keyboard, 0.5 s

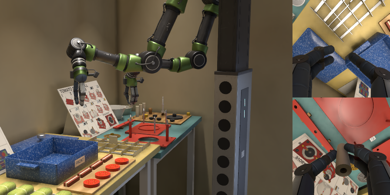R -88 369 2147, 0 100 1, 60 0 -80, 11, tips 0 -15 145, 12 14 147, -12 13 147. L -283 283 1648, 0 100 0, 36 0 -93, 27, tips 0 23 145, 12 -21 147, -12 -21 147. Base. Camera 536, 0 16 99, 100 0 0

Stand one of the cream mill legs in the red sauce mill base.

R> a1 s37 x11
